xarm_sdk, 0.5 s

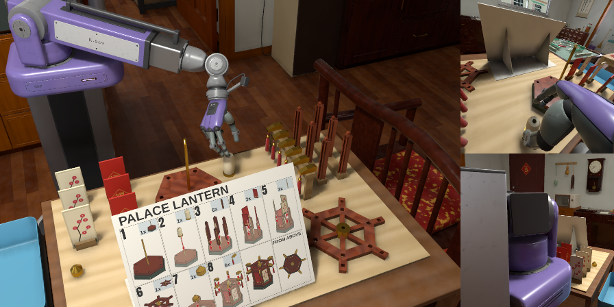R 440 482 917, 28 34 -90, 71 -71 -5, 55, tips 15 13 122, 24 82 123, 7 83 123, -8 31 78, -18 32 70. Base. Camera 1517 211 1803, -75 19 -64, 25 97 -1
arm.set_servo_cartesian([440.1, 481.8, 917.4, -176.8, -25.8, 43.6])
arm.set_gripper_position(503)
arm.move_thumb(15.2, 12.6, 122.2)
arm.move_index(23.7, 82.5, 123.1)
arm.move_middle(6.5, 82.8, 122.8)
arm.move_ring(-8.5, 31.4, 77.9)
arm.move_little(-17.9, 31.9, 70.1)
base.move(0.0, 0.0, 0.0)

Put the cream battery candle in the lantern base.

arm.set_servo_cartesian([439.2, 480.2, 872.9, -176.9, -25.8, 43.6])
arm.move_thumb(15.3, 12.5, 122.2)
arm.move_index(23.9, 82.9, 123.1)
arm.move_middle(6.8, 82.9, 123.0)
arm.move_ring(-8.5, 31.4, 77.4)
arm.move_little(-17.4, 32.1, 70.5)
